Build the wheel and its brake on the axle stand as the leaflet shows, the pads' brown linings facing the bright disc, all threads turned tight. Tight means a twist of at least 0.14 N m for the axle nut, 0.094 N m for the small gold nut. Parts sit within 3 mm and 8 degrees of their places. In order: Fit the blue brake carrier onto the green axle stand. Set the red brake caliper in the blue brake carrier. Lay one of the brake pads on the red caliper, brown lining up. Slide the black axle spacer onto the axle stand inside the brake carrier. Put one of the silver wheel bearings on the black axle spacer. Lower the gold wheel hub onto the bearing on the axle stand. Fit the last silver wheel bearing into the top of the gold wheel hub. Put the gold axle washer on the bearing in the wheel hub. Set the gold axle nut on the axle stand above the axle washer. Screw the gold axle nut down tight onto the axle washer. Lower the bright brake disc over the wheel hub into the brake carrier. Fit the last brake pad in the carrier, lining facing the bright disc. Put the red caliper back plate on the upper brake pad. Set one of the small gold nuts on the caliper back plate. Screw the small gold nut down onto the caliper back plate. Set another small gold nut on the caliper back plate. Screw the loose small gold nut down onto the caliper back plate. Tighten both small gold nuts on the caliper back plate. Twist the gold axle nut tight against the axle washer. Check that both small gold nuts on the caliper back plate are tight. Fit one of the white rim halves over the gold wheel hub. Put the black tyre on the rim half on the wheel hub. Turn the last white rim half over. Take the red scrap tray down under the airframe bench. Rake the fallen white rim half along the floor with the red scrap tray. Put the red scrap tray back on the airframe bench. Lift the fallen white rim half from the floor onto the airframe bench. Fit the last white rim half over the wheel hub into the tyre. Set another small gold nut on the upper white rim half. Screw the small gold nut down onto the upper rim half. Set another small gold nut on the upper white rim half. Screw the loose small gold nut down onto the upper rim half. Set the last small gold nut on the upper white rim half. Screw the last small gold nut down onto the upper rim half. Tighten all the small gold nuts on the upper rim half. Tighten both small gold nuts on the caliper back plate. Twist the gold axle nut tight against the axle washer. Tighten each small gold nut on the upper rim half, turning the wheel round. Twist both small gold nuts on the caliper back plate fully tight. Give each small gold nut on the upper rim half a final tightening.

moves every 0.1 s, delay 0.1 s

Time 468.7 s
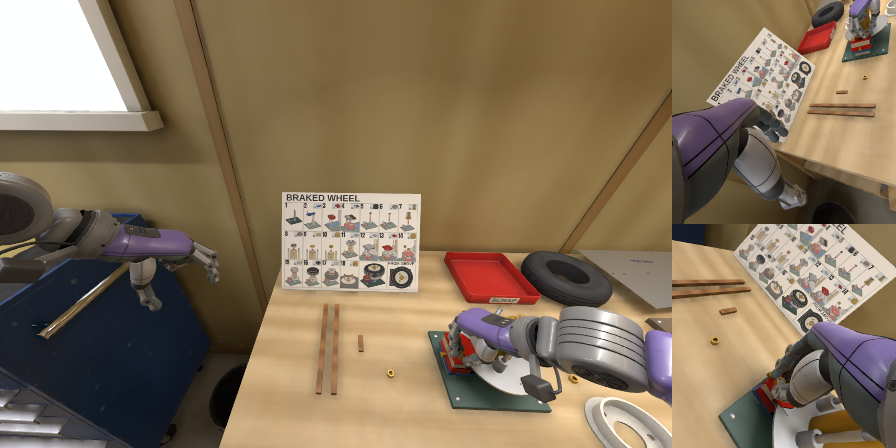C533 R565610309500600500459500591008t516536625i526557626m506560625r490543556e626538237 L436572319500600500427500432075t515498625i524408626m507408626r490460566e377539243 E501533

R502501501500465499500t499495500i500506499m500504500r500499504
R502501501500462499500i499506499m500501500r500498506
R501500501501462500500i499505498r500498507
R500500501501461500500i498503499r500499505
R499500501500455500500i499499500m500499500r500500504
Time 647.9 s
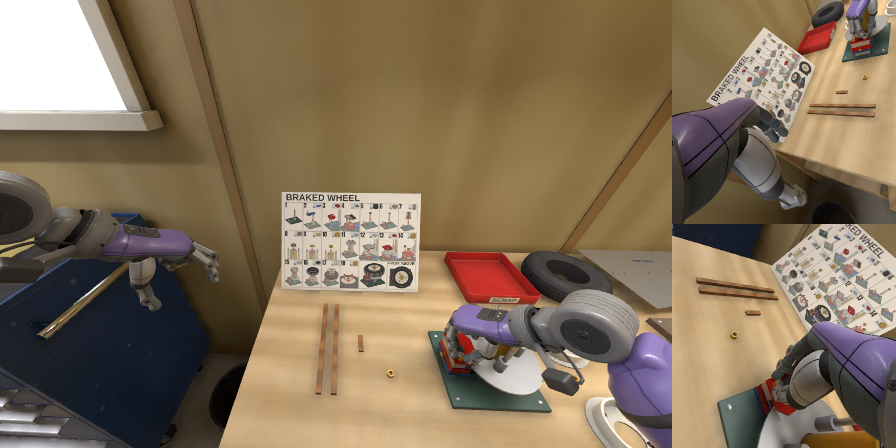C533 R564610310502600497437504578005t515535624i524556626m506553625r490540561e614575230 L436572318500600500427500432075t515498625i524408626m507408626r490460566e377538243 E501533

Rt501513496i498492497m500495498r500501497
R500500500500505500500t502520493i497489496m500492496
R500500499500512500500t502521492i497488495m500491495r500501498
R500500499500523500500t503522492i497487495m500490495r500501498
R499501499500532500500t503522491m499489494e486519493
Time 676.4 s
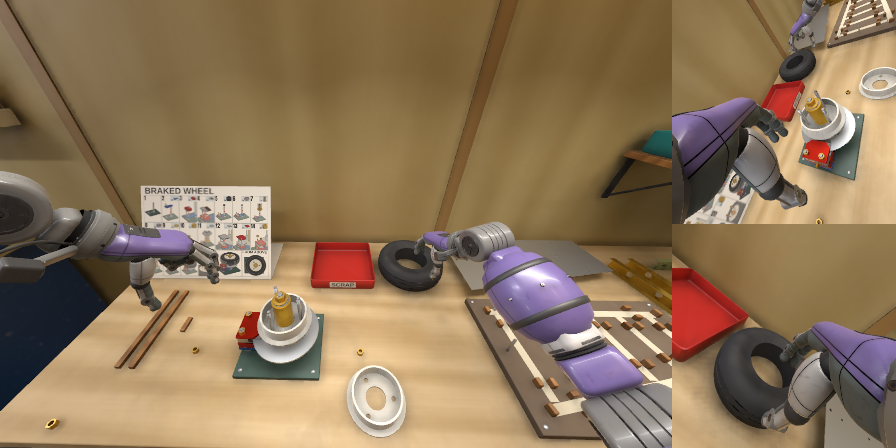C533 R566606372498599517487483598072t515504624i524590625m506591625r490540566e590579270 L436572319500600500427500432075t515498625i524408626m507408626r490460566e377539243 E501533

hold
R500513500
R500525500501501500500
R499532499
R499527499
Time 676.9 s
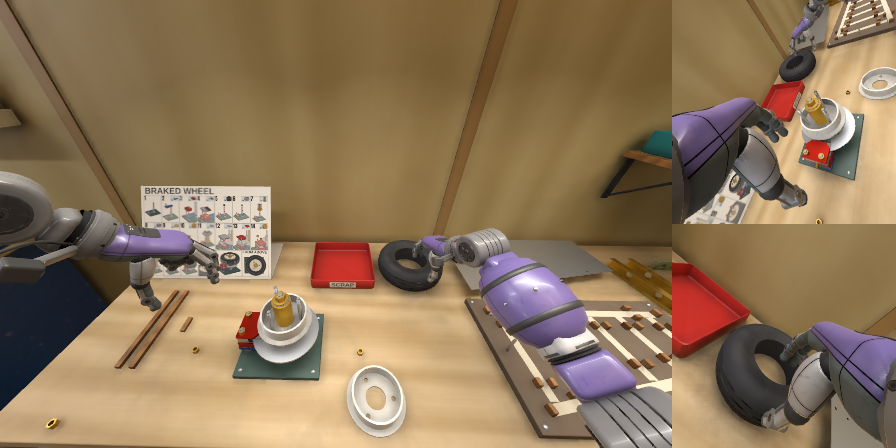C533 R566611372498598518488482598072t515504624i524590625m506591625r490540566e589581269 L436572319500600500427500432075t515498625i524408626m507408626r490460566e377539243 E501533

R500521500
R501514500
R500508500
hold
hold
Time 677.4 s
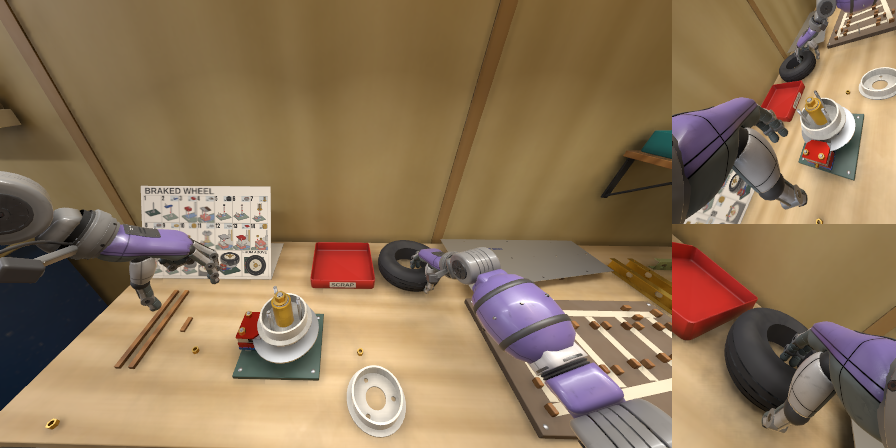C533 R566621372498598518488482598072t515504624i524590625m506591625r490540566e587584267 L436572319500600500427500432075t515498625i524408626m507408626r490460566e377539243 E501533

hold
Rt500506500i500495500m500495500
hold
Rt500506500i500495500m500495500
Rt500505500i500495500m500495500
Rt500505500i500495500m500495500
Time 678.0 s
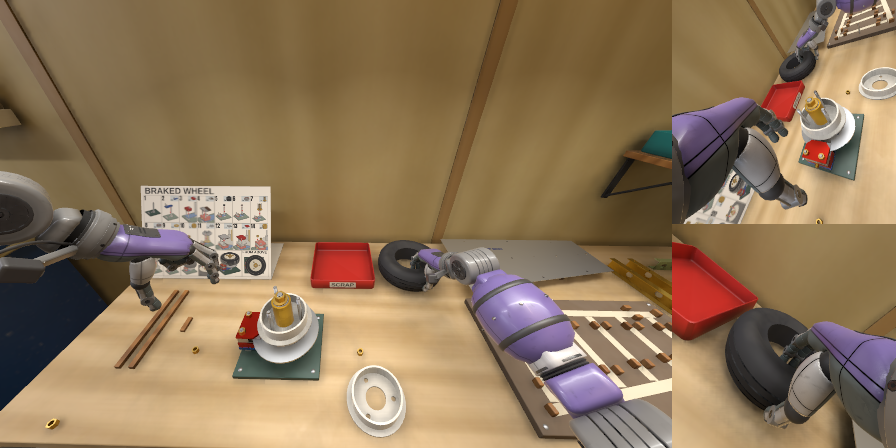C533 R566621372498598518488482598060t515510624i524585625m506585625r490540566e587584267 L436572319500600500427500432075t515498625i524408626m507408626r490460566e377539243 E501533

Rt500504500i500495500m500495500
Rt500504500i500495500m500495500
Rt500504500i500495500m500495500
Rt500499500i500495500m500498500
Rt500507499i500497499m500497499
Rt501523496i499490498m500490497r500500497
Rt503537490i498483496m499483495
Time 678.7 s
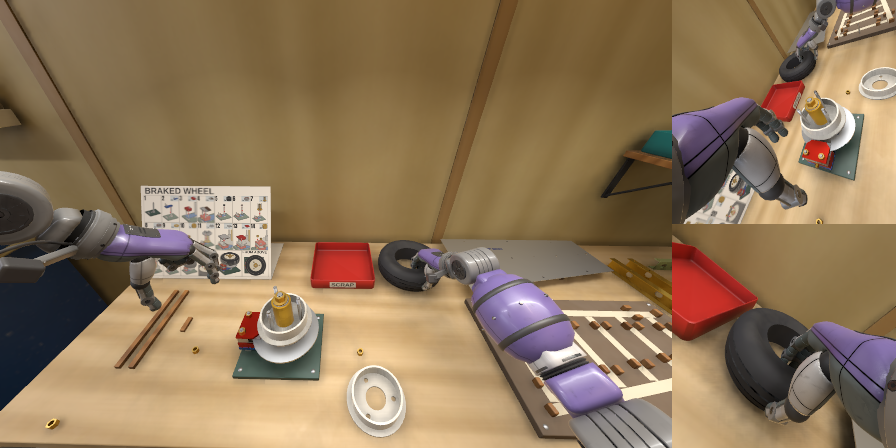C533 R566621372498598518488482598049t515514624i524577625m506578625r490540566e587584267 L436572319500600500427500432075t515498625i524408626m507408626r490460566e377539243 E501533

Rt504539488i498481496m499481494r500500497
Rt504539488i498479496m499480494r500500497
hold
Rm499480494r500500497
Rt504539487r500501497
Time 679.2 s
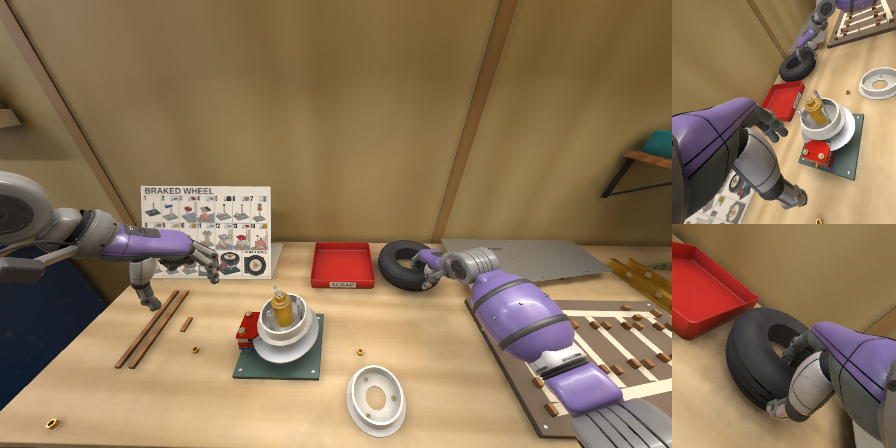C533 R566621372498598518488482598045t515517624i523576625m507577625r490540561e587584267 L436572319500600500427500432075t515498625i524408626m507408626r490460566e377539243 E501533

R501495500 L494500498500499500500
R501486500r500501498 L483500494500497500500
R497472498501499500500 L471499490500495500500
R491458494501498500500i499479495r500501498 L462499487500493500500
R484448489502496500500 L456500485500492500500
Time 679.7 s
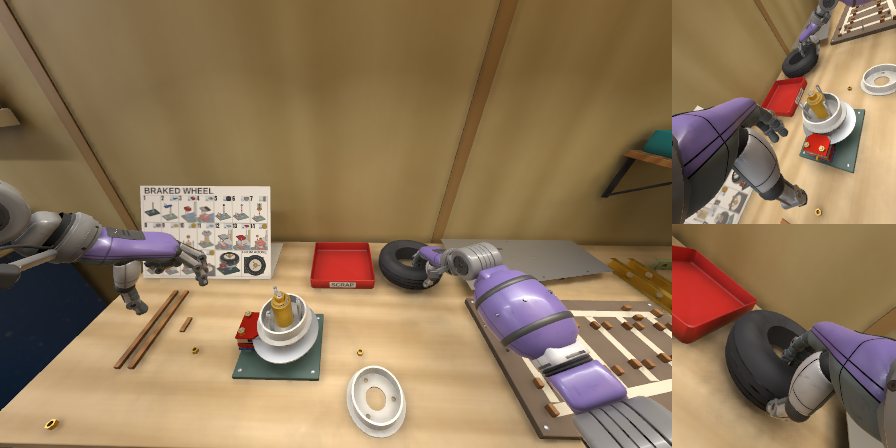C533 R566617371498599516487484598045t515517624i523577626m506578626r490542557e588582267 L429572316500600500430500429075t515498625i524408626m507408626r490460566e375532236 E501533

R479446484502495500500 L455500485500492500500
R475447482502494500500 L459500487500493500500
R474448482502494500500 L466500489500494500500
R474451481501493501500 L478500492
R472452480501492501500 L489500496500498500500
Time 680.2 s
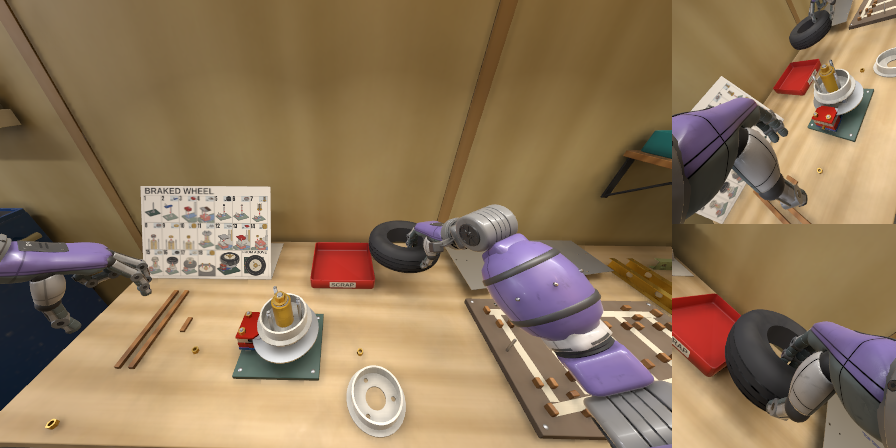C533 R555591364497599517479483596045t515517624i524577626m507578626r490542556e591577270 L408572310500600500440500420075t515498625i524408626m507408626r490460566e377513221 E501533

R469456477502492501500
R464462474502491501500
R460469472502490501500
R457477469501489501500
R456485468501489501500
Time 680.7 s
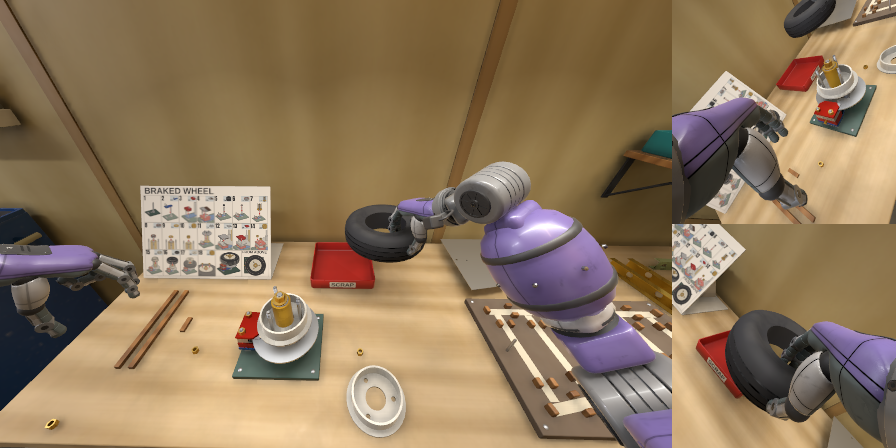C533 R537571351494599516464483592045t515517624i524577626m507578626r490542556e588572277 L406572309500600500441500419075t515498625i524408626m507408626r490460566e377512219 E501533

R455491467501489501500
R453495466501488501500
R454498467501488501500
R454498467502488501500
R454499466502489501500
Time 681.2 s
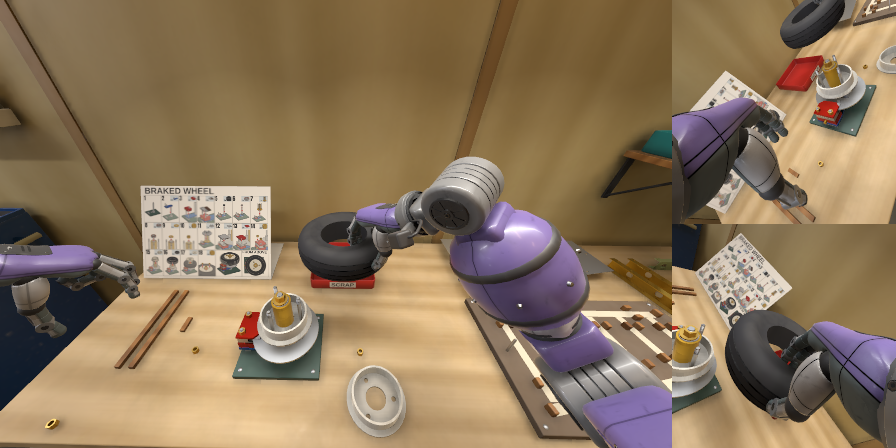C533 R514567334491599514446484583045t515517624i524577626m507578626r490542556e580574281 L406572309500600500441500419075t515498625i524408626m507408626r490460566e377512219 E501533

R454501466501489501500
R455506467501488501500
R462517472501490502500
R473532480501493502500t504538488m499478492r500501500
R486538490
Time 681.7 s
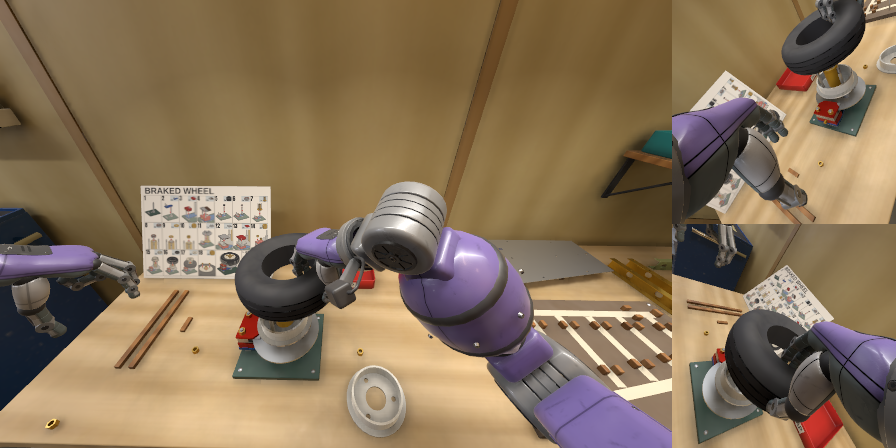C533 R491571317489599512431484571045t514517624i524577626m507578626r490542556e567578283 L406572309500600500441500419075t515498625i524408626m507408626r490460566e377512219 E501533

R495536495501498501500
R499523499
R500510499
R500500500
hold
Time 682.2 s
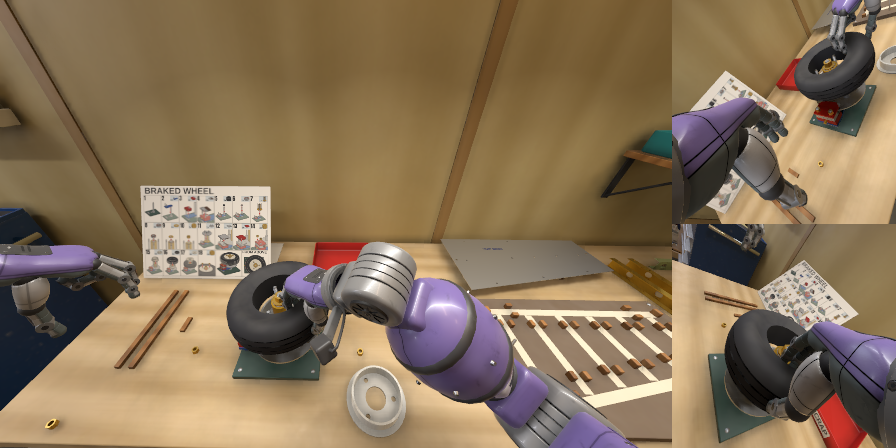C533 R487587315489599511428485568045t515517624i524577626m507578626r490543556e569586276 L406572309500600500441500419075t515498625i524408626m507408626r490460566e377512219 E501533

R501498500502500502500
hold
R500497500502500503500
hold
hold
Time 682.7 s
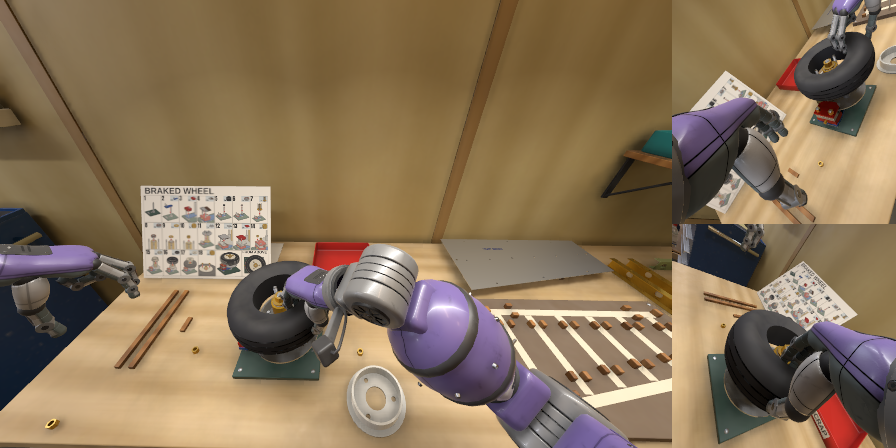C533 R487587315488599512429483568045t515517624i524577626m507578626r490543556e569586275 L406572309500600500441500419075t515498625i524408626m507408626r490460566e377512219 E501533

hold
R501504499503500503500
R502509498504501505500
R502509499
R500504500502500503500t505538488
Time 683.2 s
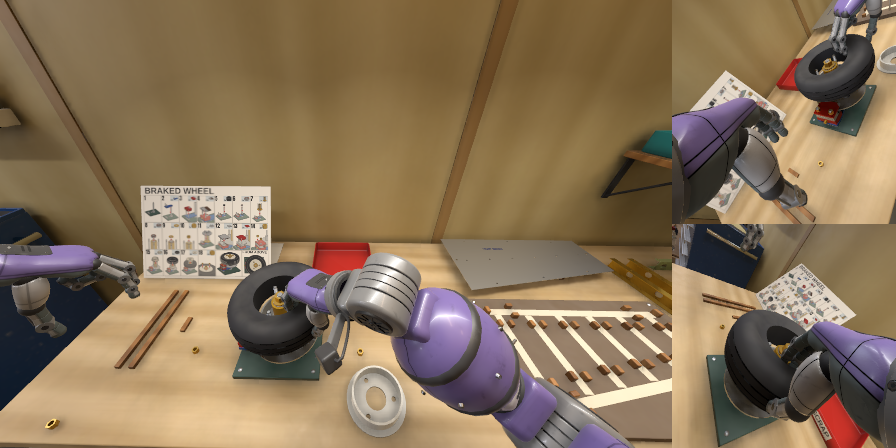C533 R487589315486598514429480568045t515517624i524577626m507578626r490543556e571588272 L406572309500600500441500419075t515498625i524408626m507408626r490460566e377512219 E501533

R499501500
R499500498
hold
R501499498
R502497499
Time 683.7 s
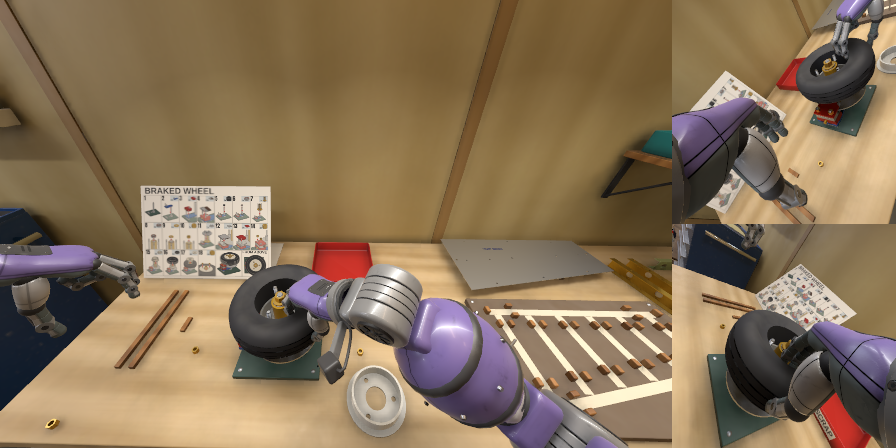C533 R487591314484598514430479568045t516517624i524577626m507578626r490543556e572589270 L406572309500600500441500419075t515498625i524408626m507408626r490460566e377512219 E501533

R502498500
R502498501
R501498502
R499498502
R498498501
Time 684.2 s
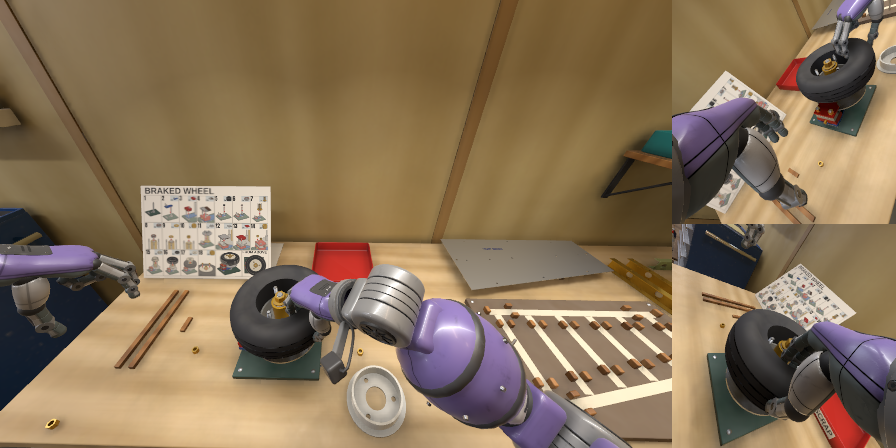C533 R488591315484598514430479568045t516517624i524577626m507578626r490543556e572589270 L406572309500600500441500419075t515498625i524408626m507408626r490460566e377512219 E501533

R498498499
R499498498
hold
R501498499
hold
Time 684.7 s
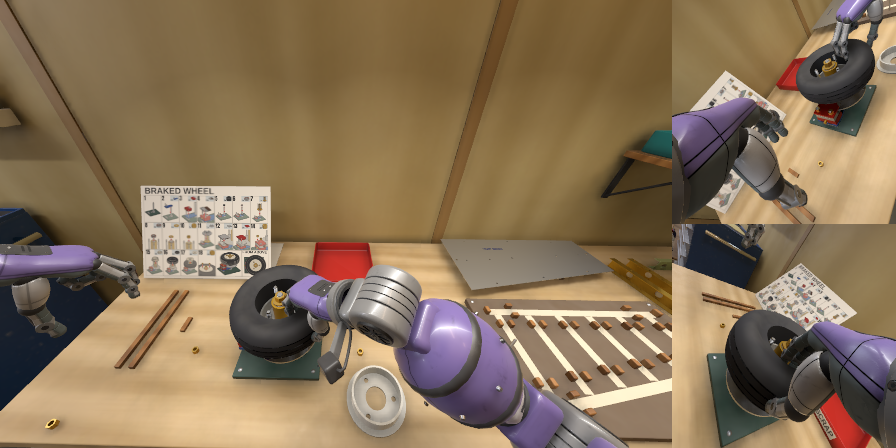C533 R487592315484598514430479568045t516517624i524577626m507578626r490543556e572589270 L406572309500600500441500419075t515498625i524408626m507408626r490460566e377512219 E501533

hold
hold
R500505499
R500511499
R501512499
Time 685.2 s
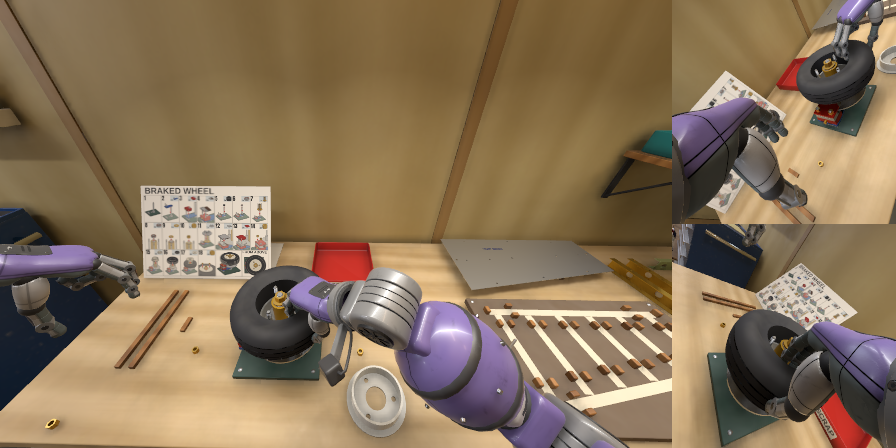C533 R487594314484598514430479568045t516517624i524577626m507578626r490543556e572590269 L406572309500600500441500419075t515498625i524408626m507408626r490460566e377512219 E501533

R501507500
R500503500
hold
hold
R500500500500500500500t502530492i499483496m499484494
Rt500510499i500494500m499494499
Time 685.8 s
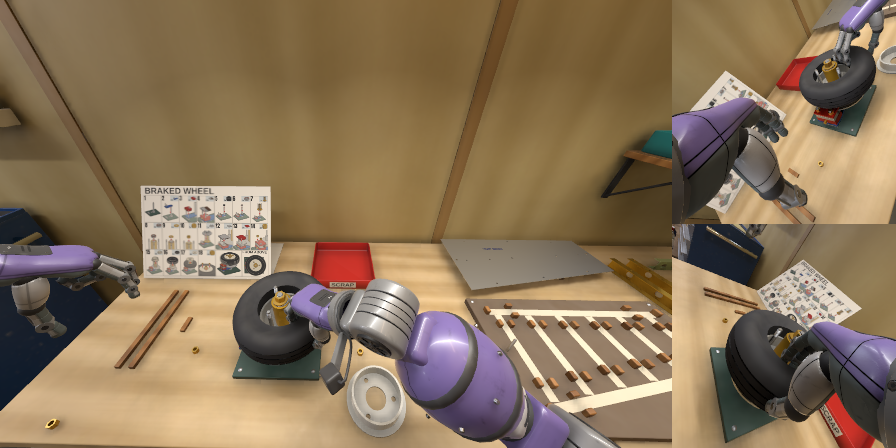C533 R487597315484598515430479568045t516517624i524577626m507578626r490543556e573591267 L406572309500600500441500419075t515498625i524408626m507408626r490460566e377512219 E501533

Rt500499500i500501500m500501500
Rt500499500i500502500m500502500
Rt500499500i500502500m500502500
Rt500499500i500502500m500502500
Rt500494500i500505500m500505500r500499501
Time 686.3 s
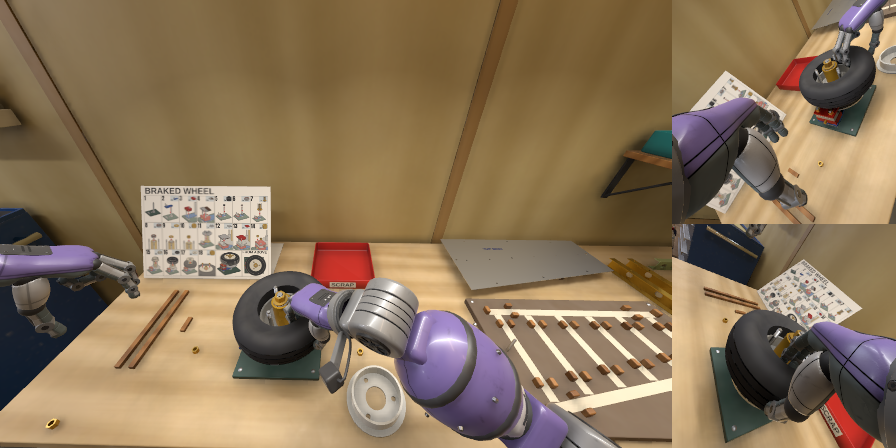C533 R487597315484598514430479568051t516514624i524580626m507580626r490543556e573591267 L406572309500600500441500419075t515498625i524408626m507408626r490460566e377512219 E501533

Rt499495500r500499505
Rt499498500i500502500m500501500r500497506
Ri500499499m499499499r500498507
Rm499498499r500499505
Rt500501500
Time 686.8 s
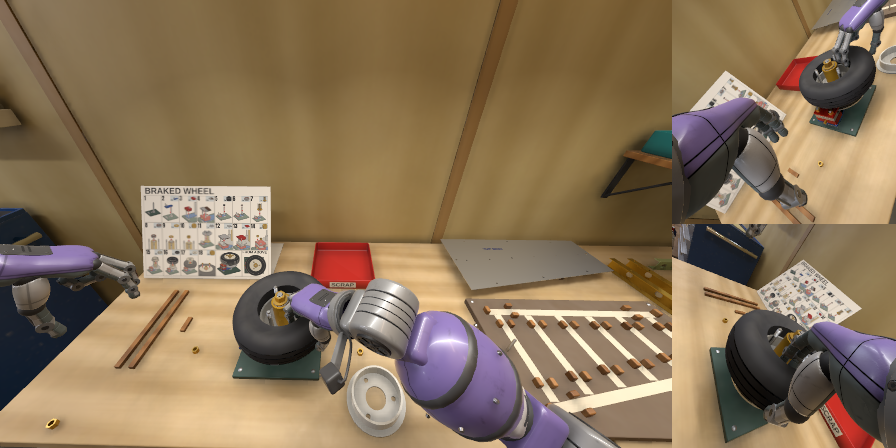C533 R487597315484598515430479568058t515510624i524583625m506583625r490540564e573591267 L406572309500600500441500419075t515498625i524408626m507408626r490460566e377512219 E501533

hold
Rr500500501
hold
R500499500
R500494500
R500486500
R500477500
R500472500
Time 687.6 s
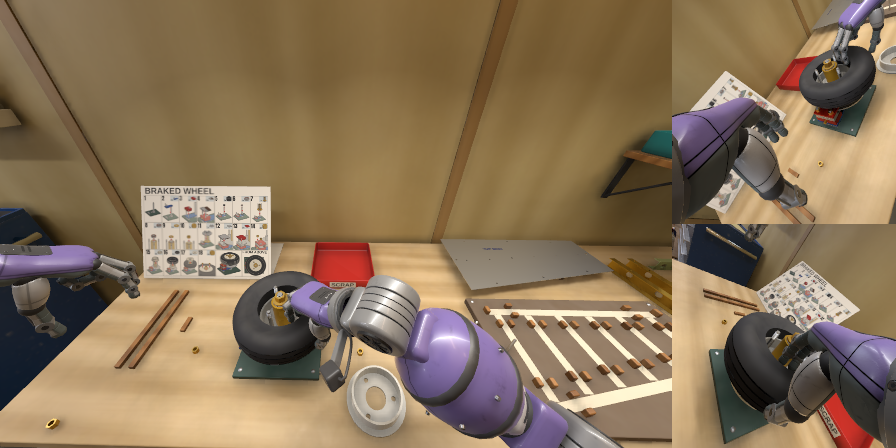C533 R487595315484598515430479568057t515511624i524583625m506582625r490540566e573590268 L406572309500600500441500419075t515498625i524408626m507408626r490460566e377512219 E501533

R500473500
R499478500
R500488500
R500496500
hold
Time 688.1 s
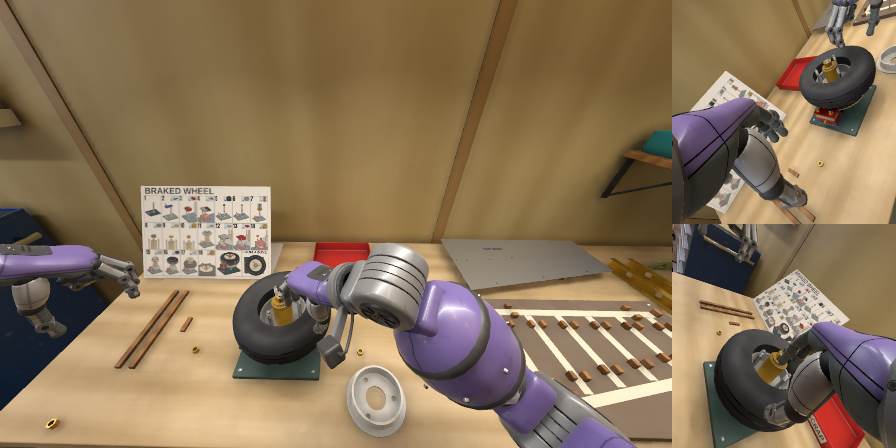C533 R487583315484598515430479568057t515511624i524583625m506582625r490540566e570586275 L406572309500600500441500419075t515498625i524408626m507408626r490460566e377512219 E501533

hold
R500500500t500499500i500502500
Rt499488500i500515498m500508499r500500506
Rt500470496i499531492m500522497r498509529
Rt498462488i497539485m499539489r497547547
Rt499468484m498536486r496581532
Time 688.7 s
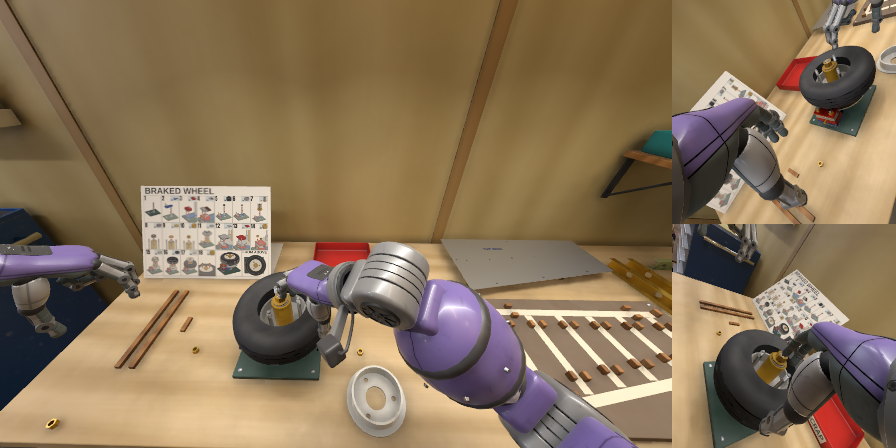C533 R487583315484598515430479568096t515490623i523606620m506598623r490544587e570586275 L406572309500600500441500419075t515498625i524408626m507408626r490460566e377512219 E501533

Rt498482487i498517490m498522489r498573509
Rt501492492i500507495m499511493r502544490
Rt502497496i500503497r502517492
Rm500502498r501507495
R505500498500497499500t501507506i500492506m500493506r500494505
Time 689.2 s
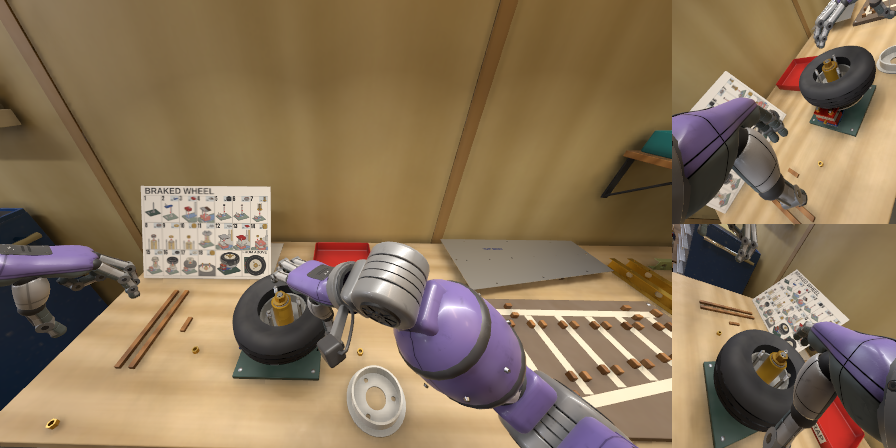C533 R487583315484598515430479568096t515464607i521629607m504630609r488629606e570586275 L406572309500600500441500419075t515498625i524408626m507408626r490460566e377512219 E501533

R515500495499491497500t500512510i500488510m500487510r500488510
R524499493498486496500i500489509m500487509r500489509
R528499491498483496500t500508505i500489508m500489507r500490507
R529500490498483495500t500505503i500495504m500495504r500495504
R528500491498484495500t500504502i500495503m500497503r500496503
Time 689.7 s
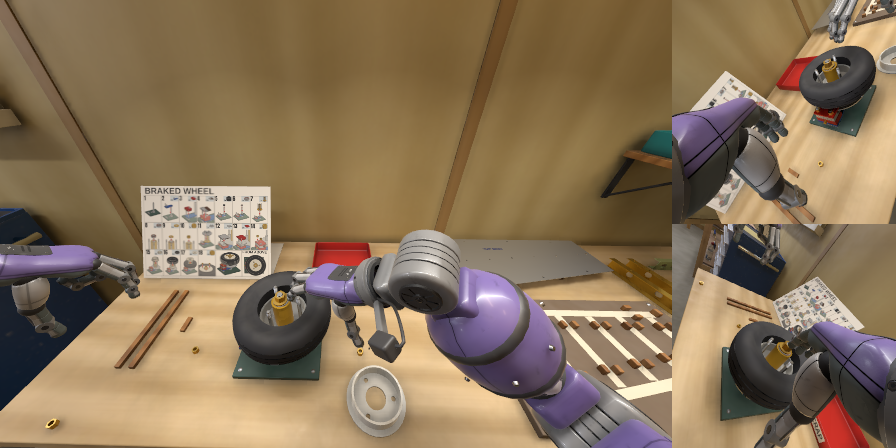C533 R497583311487599510416484552096t515477617i521615619m504615620r488616617e579583274 L406572309500600500441500419075t515498625i524408626m507408626r490460566e377512219 E501533

R528503491498483495500t500504502r500498501
R529509491498483495500t500500501i500496501m500497500
R528519491498483495500t500507502i500491503m500494501
R526529491498485495500t500498499i500501500m500500499
R523536492498486496500t500500499m500502500
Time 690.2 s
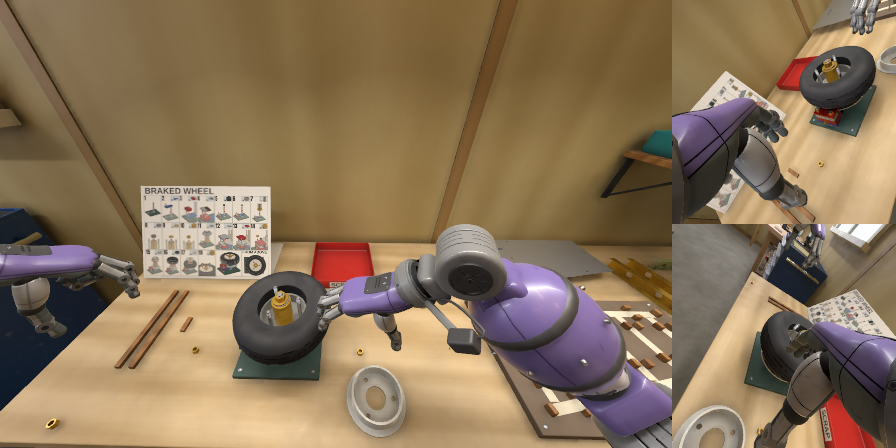C533 R512588306494600504403493525096t515484620i521607623m504609623r488613618e592578268 L406572309500600500441500419075t515498625i524408626m507408626r490460566e377512219 E501533

R519537493498488496500t500498499
R517536495498490497500
R514532496499492497500
R510524497499494498500
R505512498
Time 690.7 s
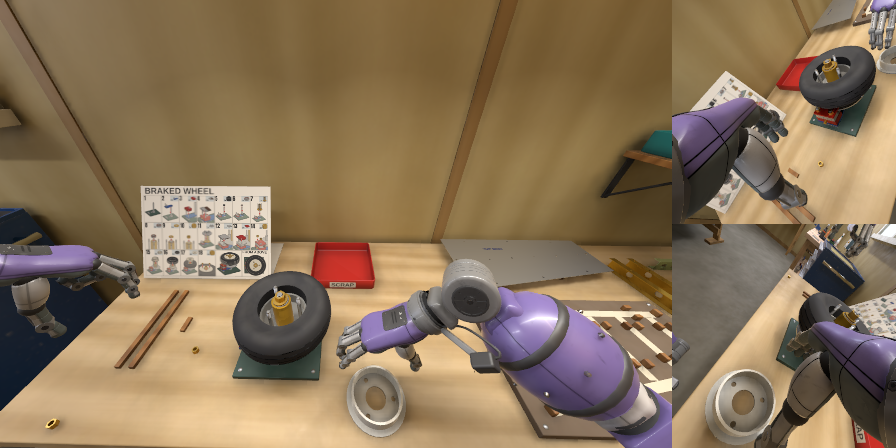C533 R521606303500600501400500506096t515482619i521612621m504612622r488613618e599580259 L406572309500600500441500419075t515498625i524408626m507408626r490460566e377512219 E501533

hold
hold
hold
R499511495
R499523491
R499530489501500500500
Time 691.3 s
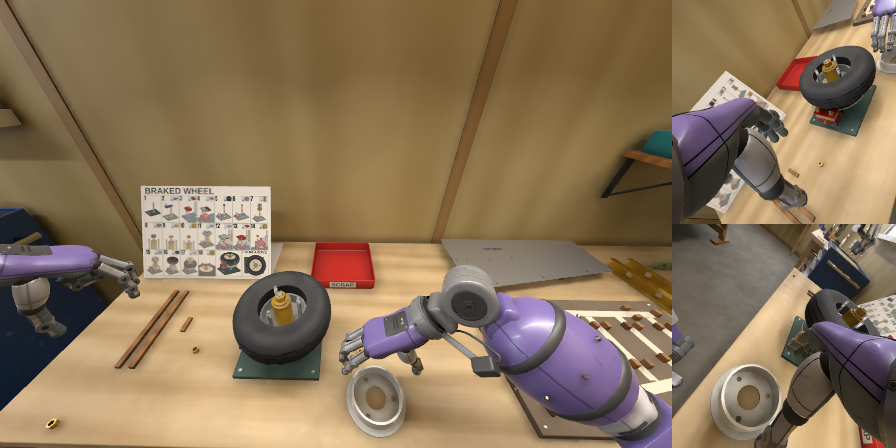C533 R522610302500600500400500505096t515482619i521612621m504612622r488613618e600580257 L406572309500600500441500419075t515498625i524408626m507408626r490460566e377512219 E501533

R499531491
R499529494
R500525498
R500519500
R500513500
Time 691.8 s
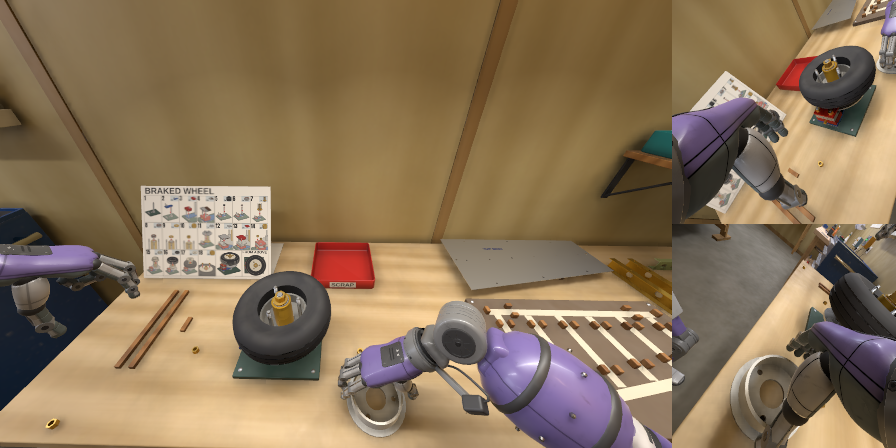C533 R522624298500600501400500505096t515482619i521612621m504612622r488613618e600584250 L406572309500600500441500419075t515498625i524408626m507408626r490460566e377512219 E501533

R500506500
R500502500
hold
hold
Rt500503502i500493503m500495502r500495503
Rm500495502
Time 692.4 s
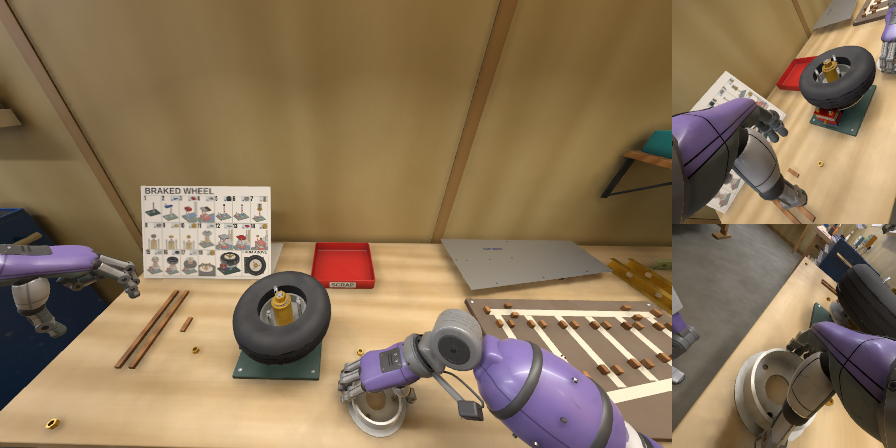C533 R522628298500600501400500505096t515482619i521611621m504612622r488613618e599585249 L406572309500600500441500419075t515498625i524408626m507408626r490460566e377512219 E501533

Rt500504503i500494503m500495503r500495503
Rt500504502m500496501r500494501
Rt500504502i500502499m500496501r500494500
Rt500505502m500495500r500495500
Rt500501500m500495500r500495500
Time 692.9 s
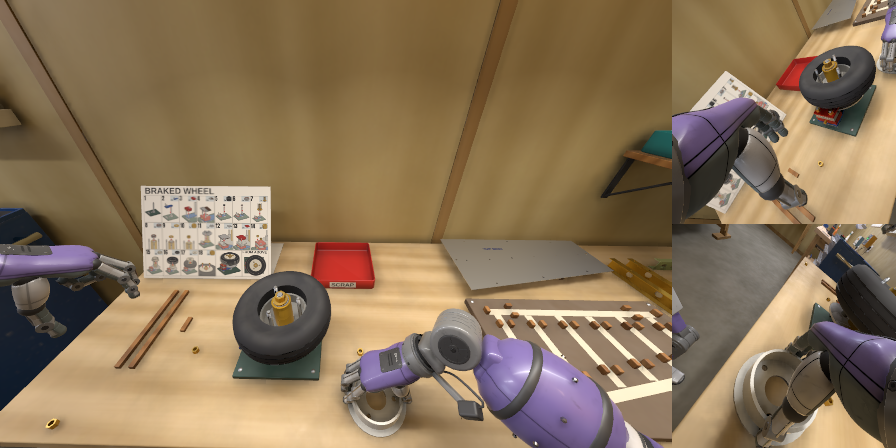C533 R522628298500600501400500505096t515486622i521607624m504604625r488603621e599585249 L406572309500600500441500419075t515498625i524408626m507408626r490460566e377512219 E501533

Rm500495500r500495500
Rt500504501i500498501m500499500r500497500
Rt500517505i500492502m500497500
Rt501530507i500487504m500494501
Rt501538506i499482504m500489501
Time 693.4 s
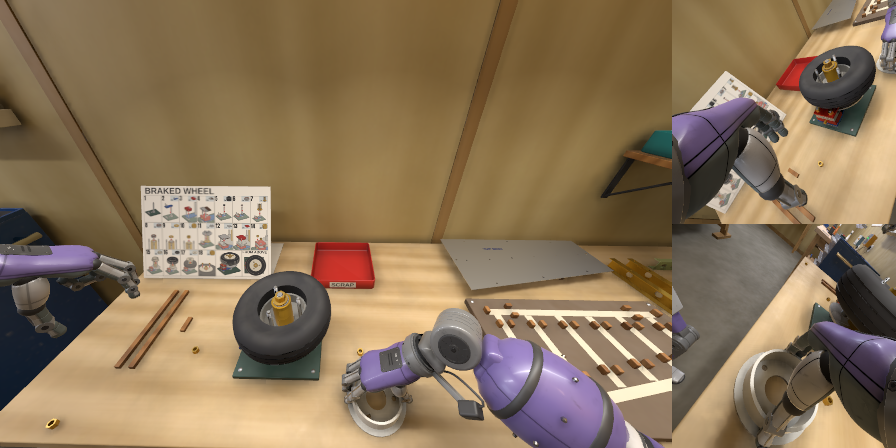C533 R522628298500600501400500505096t515487622i521604625m504602625r488598621e599585249 L406572309500600500441500419075t515498625i524408626m507408626r490460566e377512219 E501533

Rt501535505m500487501r500494501
Rt500535504i499479504m500484500r500493501
Rm500483500
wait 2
Lt500501500i499498499
Lt500510499i499488496m500493498r500500506
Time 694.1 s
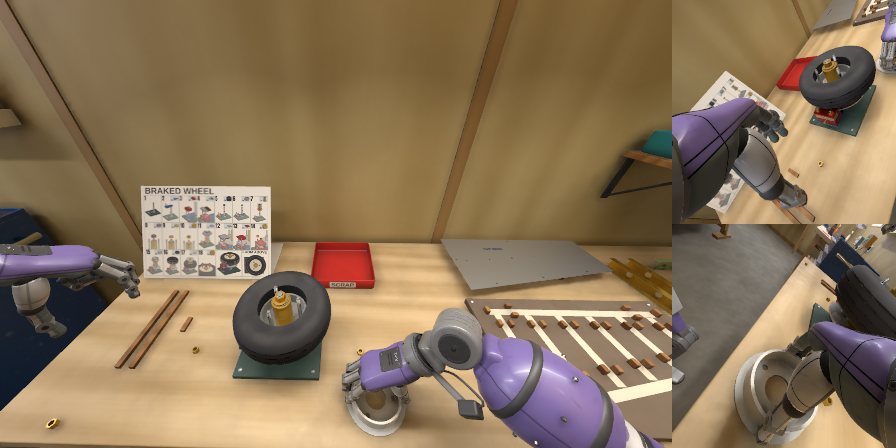C533 R522627298500600501400500505096t516490624i521602625m503601625r487597622e599585249 L406572309500600500441500419075t515498625i524408626m507408626r490460566e377512219 E501533

Lt500524494i498476491m499480494r498491528
Rt498535503i500482503m501485500 Lt498530488i498468485m498470488r496453548
Lt500527484m498472486r496419533
Lt499515488i499486490r498426508
Lt501506494m499491494r502461492
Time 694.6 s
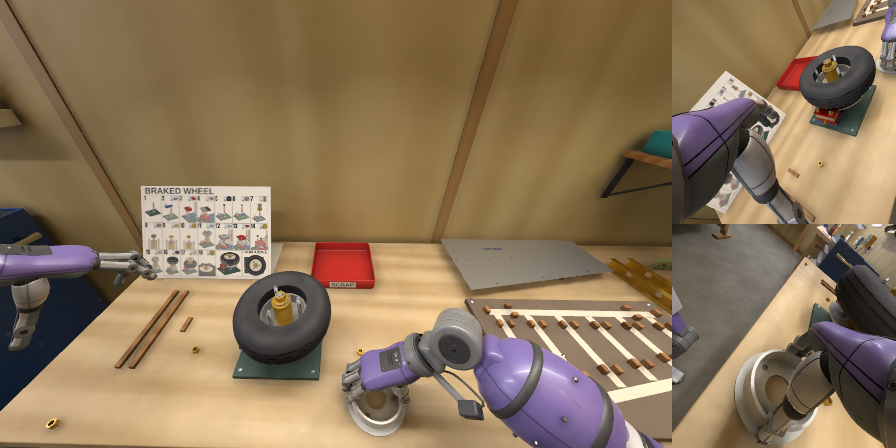C533 R522628298500600501400500505096t515490624i521601625m504601625r487597622e599585249 L406572309500600500441500419096t515533611i522374610m505375612r485398616e377512219 E501533

Lt500502497r502484492
Lr501491495
R500496500 L507497502t500496504i500505505m500505505r500501503
R500487500 L520491504500501499500m500505504r500503504
R500477502497501500500i499484503r501494501 L534486507500502498500t500496504i500505504m500506504r500505504
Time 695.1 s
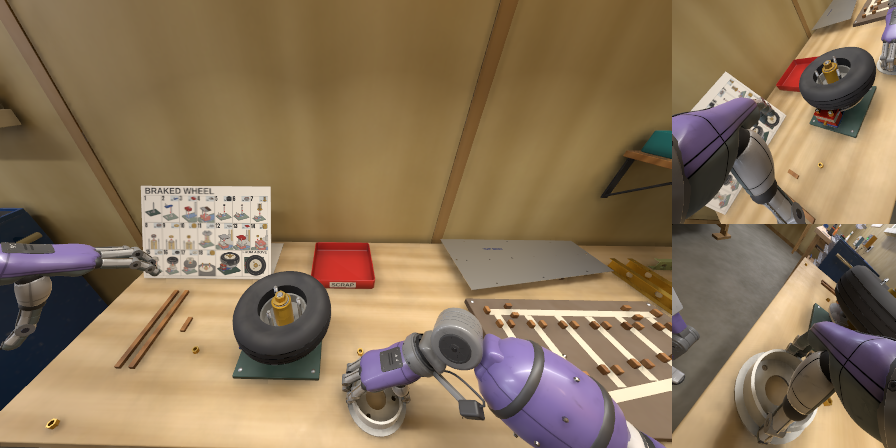C533 R522626298500600501400500505096t514490624i521601625m504601625r487597622e599585249 L408571309500600500441500419096t515534609i521373609m504373611r487373608e377512220 E501533

R499471505491502501500 L542483509500502497500t500496503i500505504m500504503r500504503
R498470508485502502500 L547481510499502497500
R498475511482502503500 L549480510499503497500i500501500m500499500
R499481511481502504500 L549480510500503497500t500498501i500502501m500501501e500562548
R499483511481503504500 L548480510501502496500t500501499i500501500e509563554
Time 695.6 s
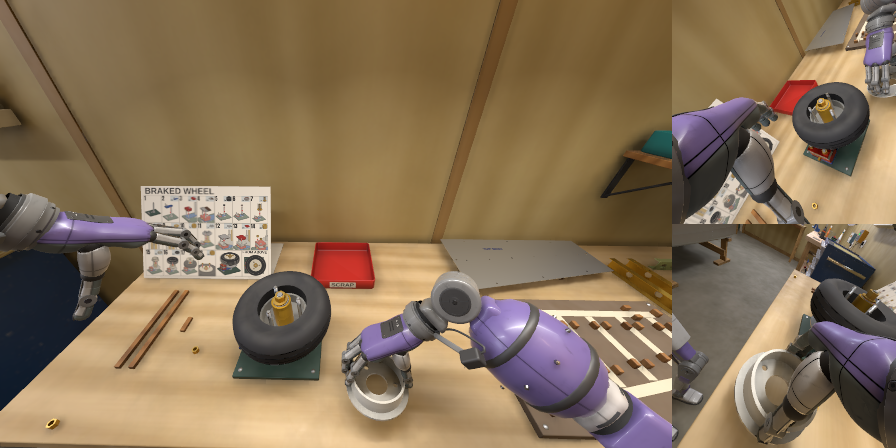C533 R521613301496598479400498508096t514490624i521602625m504601625r488597622e597582258 L431561314505600499437502422096t515529613i521378614m504377614r487378612e375524232 E501533

R499483510481503503500 L548479510501502497500t500499500e519548560
R499483510480502503500 L549480509500502497500t500494503i500504502m500503501
R499485510480502503500 L549480510500502497500t500500501i500499499m500501500
R499486510481503503500 L549481509499502497500t500497502i500501501m500502501
R499485510482503503500 L549480509500503496500t500493503i500503502m500502501
